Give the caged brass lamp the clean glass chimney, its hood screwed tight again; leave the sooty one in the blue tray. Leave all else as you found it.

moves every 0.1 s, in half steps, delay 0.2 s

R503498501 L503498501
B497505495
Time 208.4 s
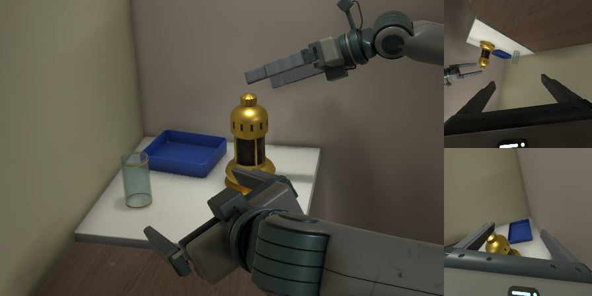C526 R514621567411539523539541582128e658604537 L487614441461531587419532452128e596592362

B491516482
B484529467
B479537459
B480536462
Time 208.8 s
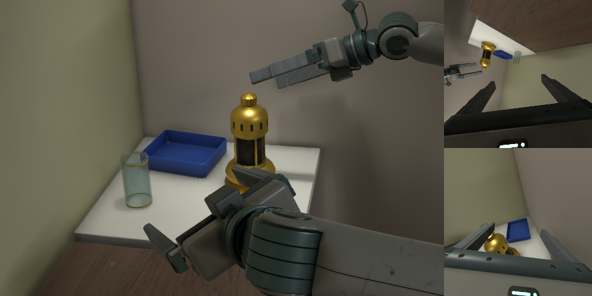C526 R519622567412539526542541581128e660605534 L487614443464531588417532455128e595592360

B486525474
B495510489
hold
hold
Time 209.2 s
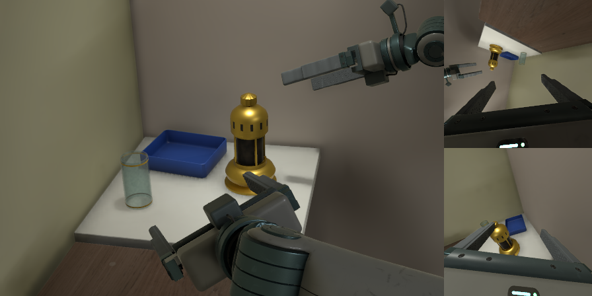C526 R533619559415538535550540577128e671604515 L490614438473530591413533463128e587592349

hold
hold
hold
hold
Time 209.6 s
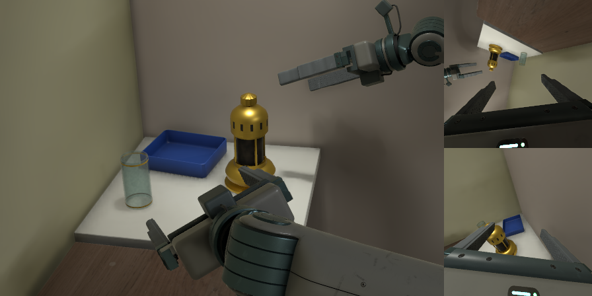C526 R532621564415539535550541577128e670605516 L489614443473531591413532463128e587592350

R501500502
hold
hold
hold
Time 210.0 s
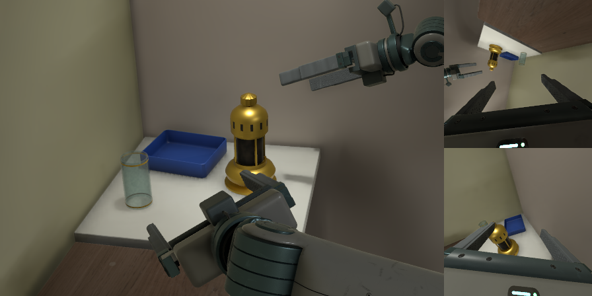C526 R532621562415539535550541577128e670605515 L489614441473531591413532463128e587592349

hold
hold
R503504501 L503504501
R501518502e498518501 L503516501e498518501
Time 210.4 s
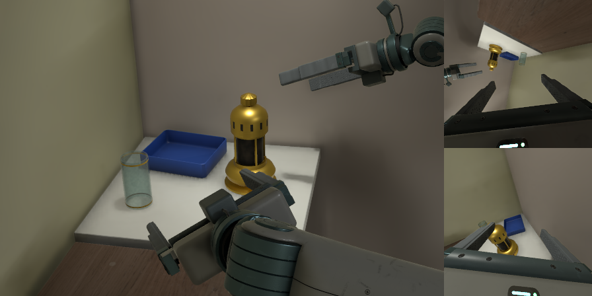C526 R532621562415539535550541577128e670605515 L489614441473531591413532463128e587592349

R501536502e498536501 L503534503e498536501
R503554501e500552500 L503554501e501552502
R503564501e502556499 L503564501e501560504
R504564501e502558499 L502562499e501560504
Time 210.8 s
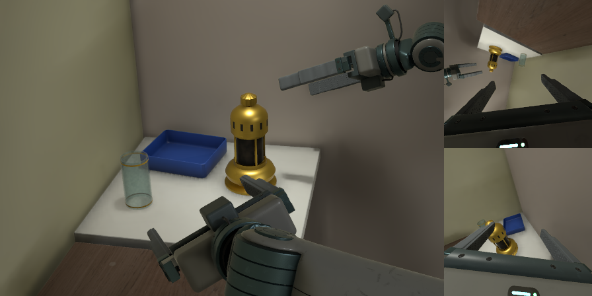C526 R532624562415539535550541577128e670606515 L489617441473531591413532463128e587594349

R503560501e500558500 L503560501e501560502
R503558501e500558500 L503558501e500558500
R503556501e500558500 L503556501e500558500
R503554501e500558500 L502554499e499556498
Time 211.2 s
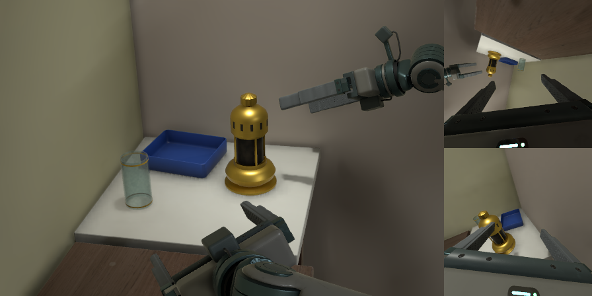C526 R532633562415539535550541577128e670615515 L489626441473531591413532463128e587604350

R503546501e498558501 L502544499e497554497
R503530501e498546501 L502528499e496540495
Re498528501
hold
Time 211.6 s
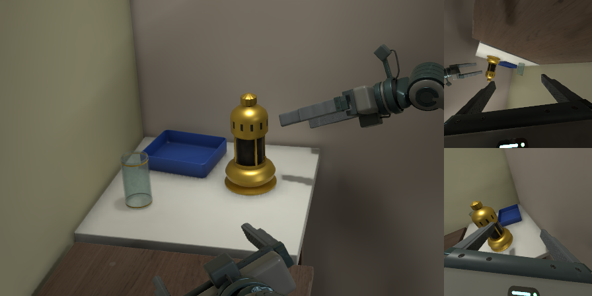C526 R532643563415539535550541577128e670624515 L489636441473531591413532463128e587612350

hold
hold
R501502497502498499500 L505492515490508520482
R500502494 L508484531479516540500
R499504492504496499500 L510474551464530570500
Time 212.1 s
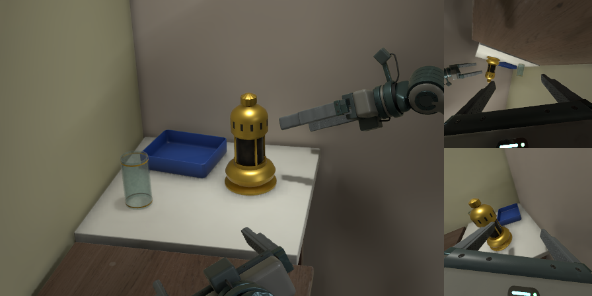C526 R532644563415539535550541577128e670628515 L489637441473531591413532463128e587615349

R499504490506494498500 L513466567452540593500
R498506488508494498500 L514460577444552608500
R497506484510492497500 L515458581440560616500
R498508480510492499500 L516460583438566616500
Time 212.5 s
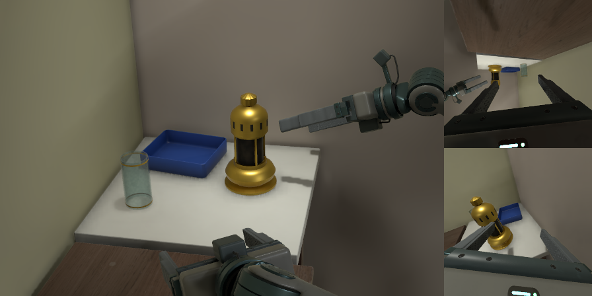C526 R532644561414539534549539578128e671628515 L490635446474536590405507469110e583615349

R497508478512490498500 L518462582440570614500
R497510476512488498500 L518462582441576611500
R495510477513488496500 L517464581440580609500
R493512473516486497500 L517466581442586607500
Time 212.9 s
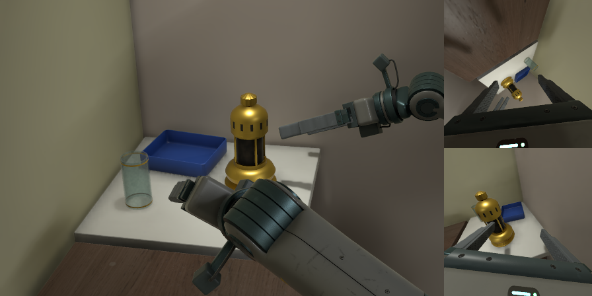C526 R531645559414538533546535582128e671627516 L492629459475549584416446507110e570612349

R493512471516486497500e504498520 L517468581442590602500
R492512469516486497500e506498525 L517470581444594600500
R494512468516486497500e505498528 L517472581444598595500
R493510473516488497500e503498524 L517474581446602593500
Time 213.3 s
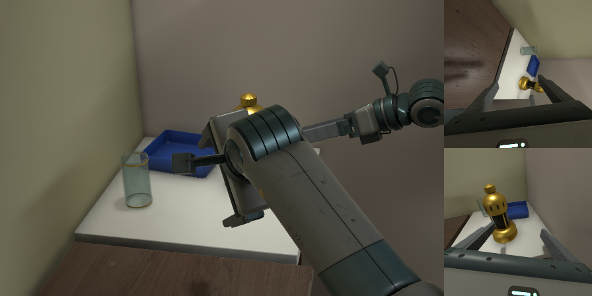C526 R530647554412537530540526588128e672627518 L494623473478563575481422560110e551606354

R495510472514488498500 L517474579446606588500
R495510477514490498500 L517476579447610584500
R497510476512490498500e501500523 L517478579448614581500
R496508480512490498500e500500525 L517480579449618577500
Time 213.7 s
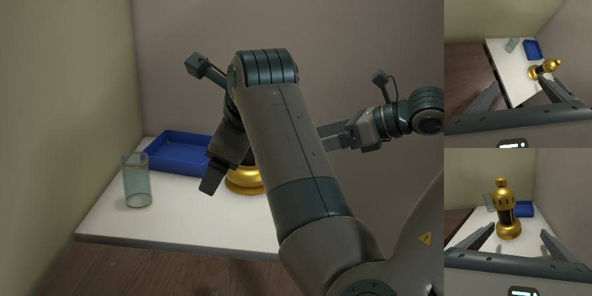C526 R528649550411536527535518592128e673627522 L497619486480574565552452570110e531598365

R496506480510490499500e499500530 L516482577450620573500
R497504484510492499500e498500521 L518482576452624568500
R499506484508494498500 L516484577453626563500
R500504485508494498500 L518486576456628558500
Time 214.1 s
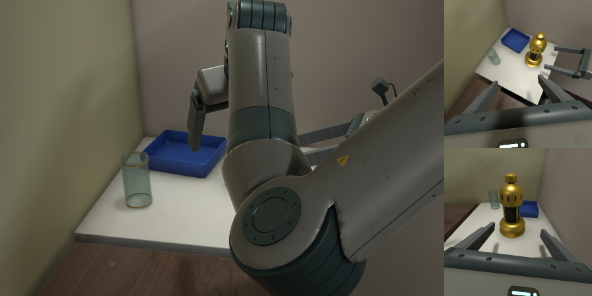C526 R528651547410535525531512594128e673627524 L499617497484582555593494536110e513585381

R498504486506494498500 L516488577456630554500
R498504488506494500500 L518490576459634549500
R498504488506496500500 L518492576460636544500
R499502490504496501500 L517494574460638540500
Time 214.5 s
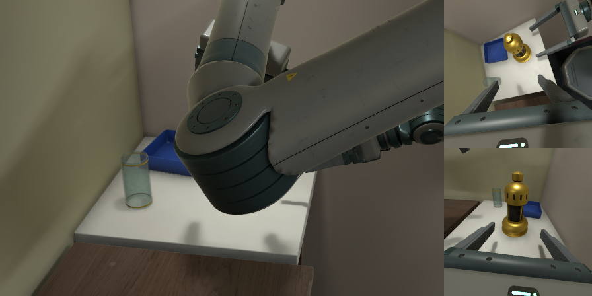C526 R527652544409535523527507596128e673627526 L501615510488590541586530459110e501570400

R499502490504496501500 L515494575463640537500
R499500492 L515496573465642530500
R499500492504498499500 L515498573466642525500
R500500494504498499500 L517500572468642519500
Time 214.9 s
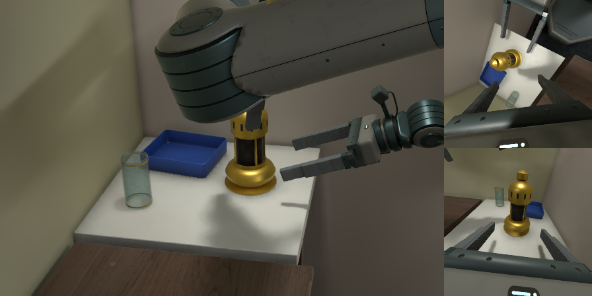C526 R526653543409535522525504597128e673627526 L503614521492595529536530412110e497556421

R500500494 L517500572471640513500
R500500494502498499500 L515500567473632508500
R500500494502498499500 L515502560477622505500
R500500494503498501500 L513502546482600504500
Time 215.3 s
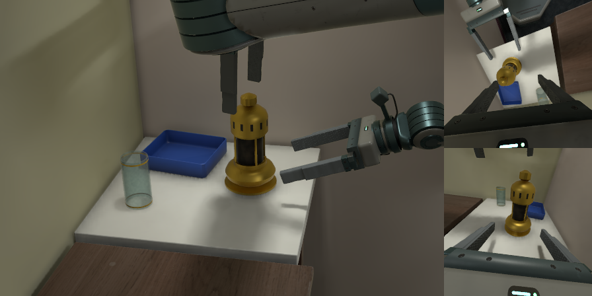C526 R526653542409535521524502597128e673627526 L505615534497599513452510413110e499546441

R500500494503498501500 L509502535487576500500
L505500522492552501500
R500500494502498499500 L504498513496534499500
L504498507
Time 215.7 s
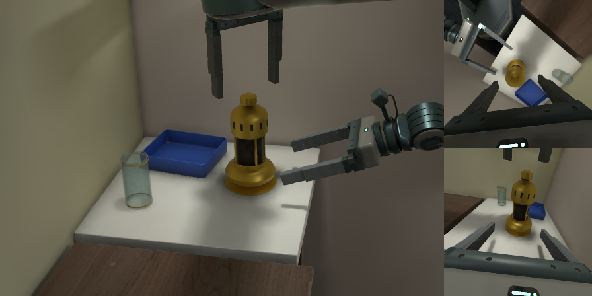C526 R526653541408534521523501597128e673627527 L507615543500600502412501453110e505542456

hold
R501498497
hold
hold
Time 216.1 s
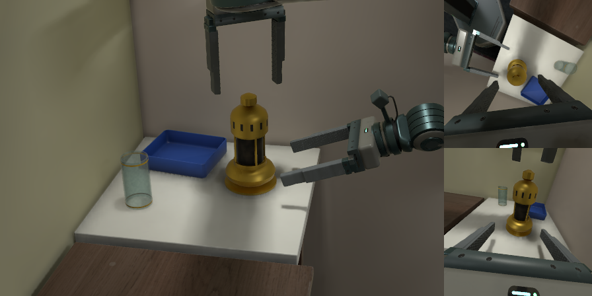C526 R526654541408534520522501598128e673627527 L507615545500600500406500466110e507542460

hold
hold
R503496497 L503496495
hold
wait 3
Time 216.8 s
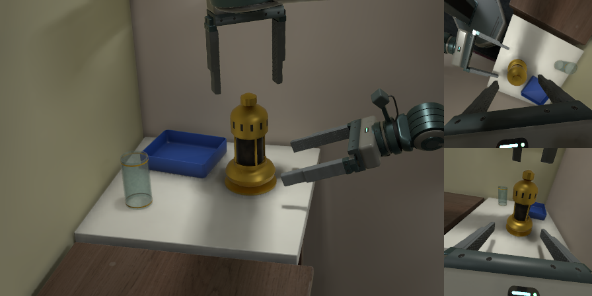C526 R526653541408534520522500598128e673627527 L508615545500600500406500466110e507542460

R482502508500500500491 L505516503500500500484
R460506519 L506538506500498500500
R431518526 L508564506
R414526527e410522520 L504580505500496500500
R413528523 L503580501500496500500
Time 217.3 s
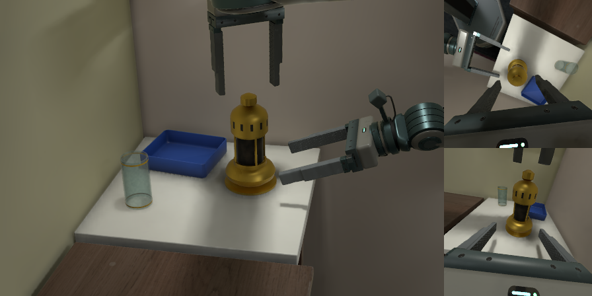C526 R524654541408534520522501598119e671627528 L508617545500600500406500466094e508543461

R424524518 L501570497
R440518511 L503554497502496499500
R454514508 L503540495
R468510506 L503530497
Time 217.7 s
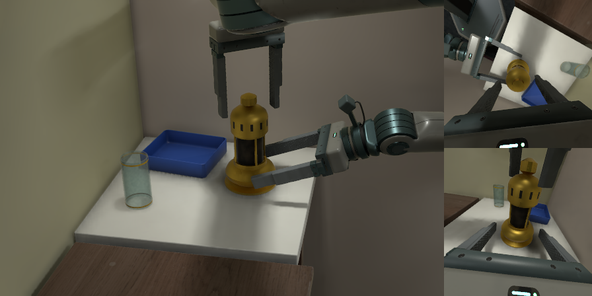C526 R512658545408534520522501598119e658630531 L508628546501600499407500464094e510550462

R478508505 L501520497
hold
R494500500 L501506497
hold
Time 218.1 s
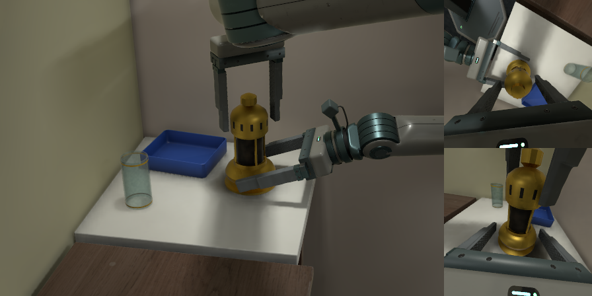C526 R505660547408534520522501598119e652631532 L508635546501600500407501463094e511554462

R499498498
L501498497
hold
hold
R501498497502500499460 L501496497501500502460
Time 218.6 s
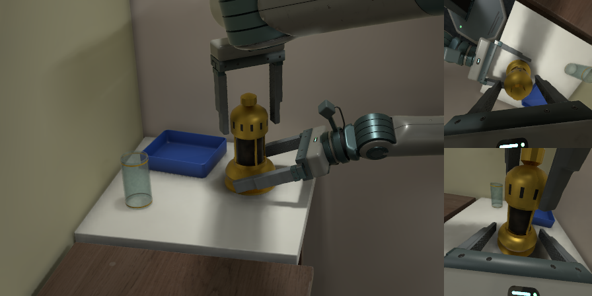C526 R504661547408534520522501598119e650631532 L508636546501600500407501463094e512554462

R501498497502500499460 L501496497501500502460
R501498497500500500460 L501498497500500500460
R501498497501500502490 L501498497500500500490
R501498497501500502490 L501498497500490500490
R501498497500500500490 L500498500500474500490e502494508
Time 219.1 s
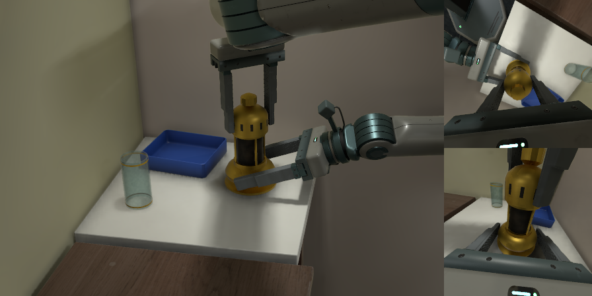C526 R504661547408535520522500598099e650631532 L508636546500600500407500463072e511554462

L500498500500442500500
L500498500500402500500
L500498500500370500500
L499498498500352500500
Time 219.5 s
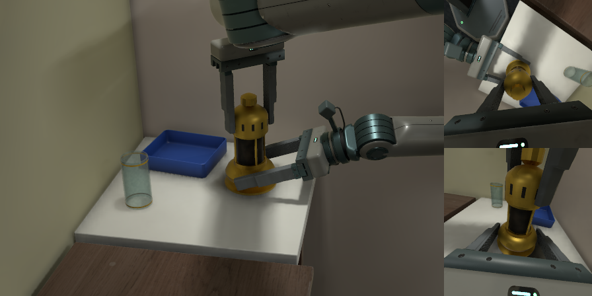C526 R504661547408534520521500598099e651631533 L508636546500600500411500453072e511554462

L499498498498344501500
L499498498498340501500
L499498498500340500500e508516504
L499498498500340500500
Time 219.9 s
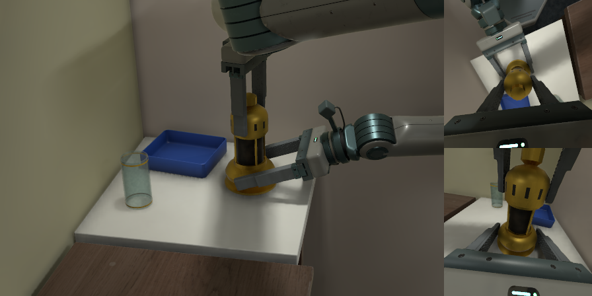C526 R504661547408534520521500598099e650631533 L509636546500600500455500411072e512556462

L499498496500340500500
L499498496500340500500
L499498496500340500500
L499498496500340500500e511522503
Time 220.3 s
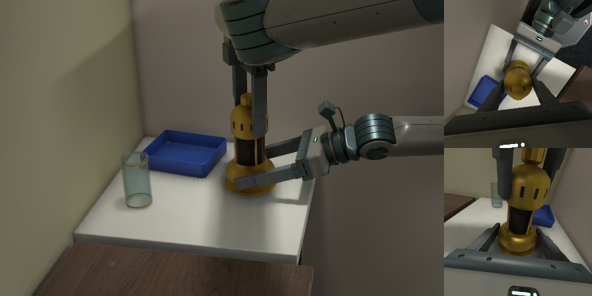C526 R504661547408534520522500598099e650631532 L508636547500600500538500407072e513559462

L501498496499340498500
L501498496499342498500
L501498496500342500500
L501498496500342500500
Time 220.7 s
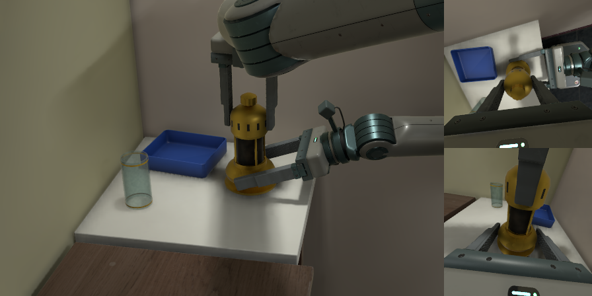C526 R504661547408534520522500598099e650631532 L508636547500600500595500468072e515563462

L503498495500340500500e515526501
L503498495500338500500
L503498495500336500500
L503498497502334499500
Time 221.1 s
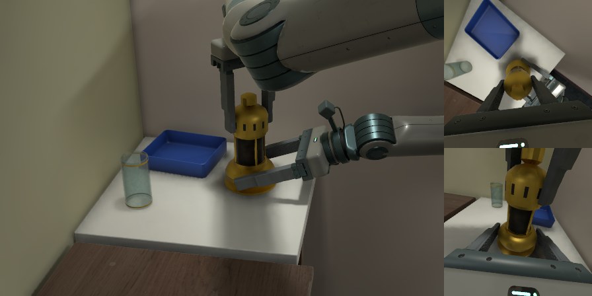C526 R504661547408535520522500598099e650631532 L508636547500600500581500559072e517568462

L503498497502334499500
L503498497502334499500e523532505
L503498497502334499500
L504498499500334500500
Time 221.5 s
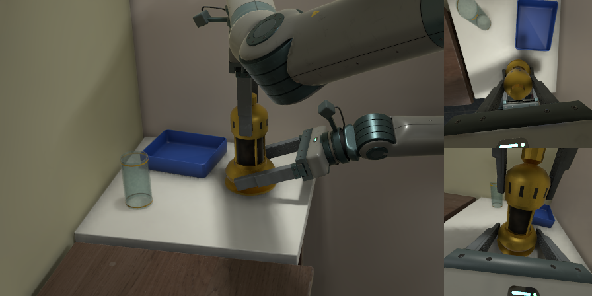C526 R504661547408535520522500598099e651631532 L508636546500600500517500599072e520573462

L504498499500334500500
L504498499501368502500
L502498499501416502500
hold
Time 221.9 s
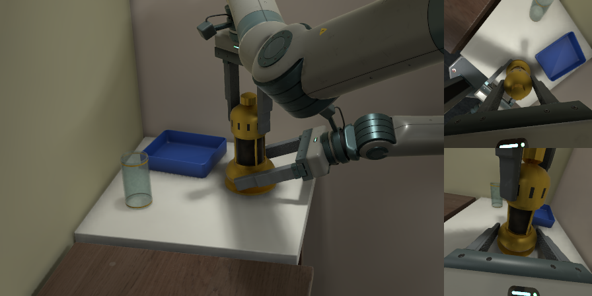C526 R504661547408535520522500598099e650631532 L508636546500600500426500567072e525578463

hold
hold
hold
L502498499500500500512
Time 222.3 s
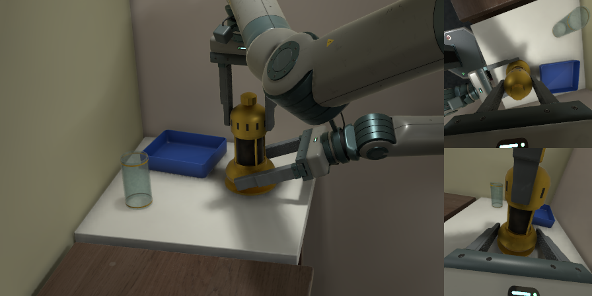C526 R504661547408535520522500598099e650631533 L508636546500600500407500536072e527581464

hold
hold
L501496497501502502500
L501496497
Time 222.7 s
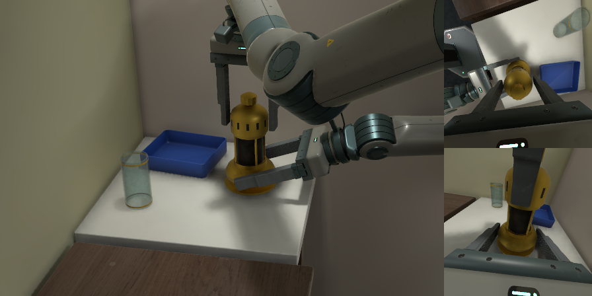C526 R504661547408535520522500598099e650631532 L508636546500600500406501535084e527581464

L501496497501536502500e486486496
L501498497500584500500
L499498498500626500500
L501498497499650498500
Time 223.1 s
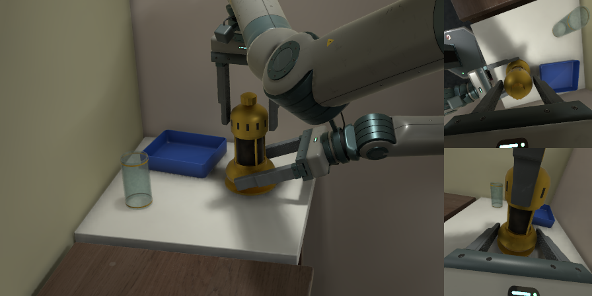C526 R504661547408534520522500598099e650631532 L508636546500600500408500539084e527580464

L501498497499660498500
L501498497499662498500e471460495
L501498497502664499500
L501496496502664499500
